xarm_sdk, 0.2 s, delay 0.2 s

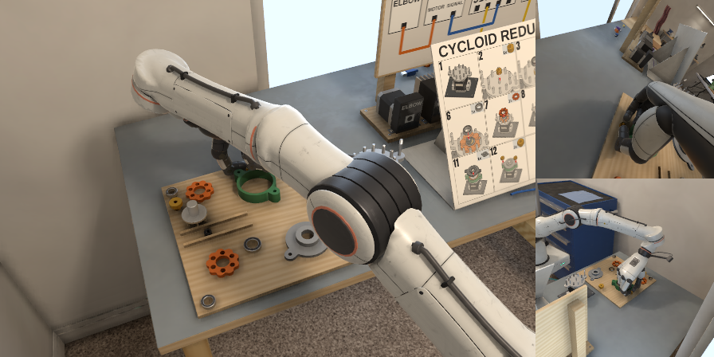R 755 5 11, 1 -1 -100, -27 -96 1, 1, tips 25 50 154, 26 83 156, 9 62 104, -14 57 93, -30 55 84. Camera 107 315 635, 65 -35 -67, -53 -85 -7
arm.set_servo_cartesian([755.1, 5.0, 11.0, 179.6, -0.7, -15.4])
arm.set_gripper_position(7)
arm.move_thumb(24.5, 49.9, 154.0)
arm.move_index(25.6, 83.0, 155.9)
arm.move_middle(9.1, 61.6, 104.1)
arm.move_ring(-13.8, 57.1, 93.1)
arm.move_little(-30.4, 55.2, 83.9)

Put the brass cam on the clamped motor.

arm.set_servo_cartesian([755.0, 4.9, 10.9, 179.6, -0.7, -15.4])
arm.set_gripper_position(0)
arm.move_thumb(24.3, 55.1, 154.5)
arm.move_index(25.4, 80.0, 157.0)
arm.move_middle(9.0, 61.3, 104.4)
arm.move_ring(-13.8, 57.2, 94.1)
arm.move_little(-30.3, 55.4, 85.0)
